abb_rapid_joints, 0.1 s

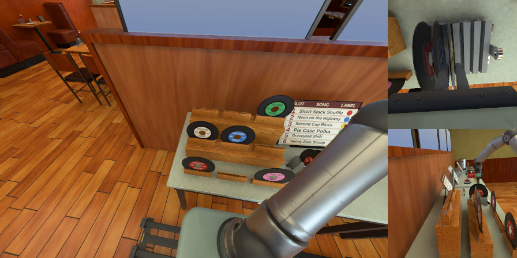R joints 40 36 -15 88 10 57 -57, 405 -441 167, 0 0 -100, -1 -100 0, 12. Torso joints 457. Base. Camera 11 161 727, 66 10 -74, 15 -99 0
MoveAbsJ [40.2,36.0,-14.7,87.9,10.0,57.5,-57.2], vmax, fine, tool0;
g_MoveTo 12.3;
Set_torso [457.0];
Set_base [0.0,0.0,0.0];

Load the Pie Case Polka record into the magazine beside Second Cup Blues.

MoveAbsJ [40.1,34.3,-15.0,86.4,9.4,60.6,-56.7], vmax, fine, tool0;
